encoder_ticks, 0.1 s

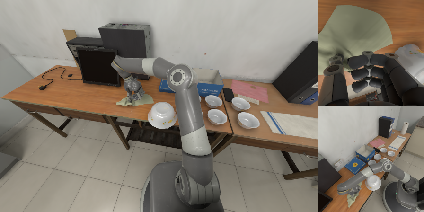R joints 1 48 55 73 -81 114 124, 598 243 798, -10 -27 -96, -31 -91 29, 42, tips 0 -91 176, 30 -27 114, 0 -26 119, -30 -26 116. Torso joints 494. Base. Head -5 48. Camera 18 149 1361, 67 -6 -74, -9 -100 0
2062,2598,2671,2880,1122,3345,3454,42,0,-91,176,30,-27,114,0,-26,119,-30,-26,116,494,0,0,2048,1990,2594

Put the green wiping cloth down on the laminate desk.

2041,2617,2665,2849,1119,3334,3461,44,0,-92,176,30,-27,115,0,-26,119,-30,-26,116,494,0,0,2048,1991,2594
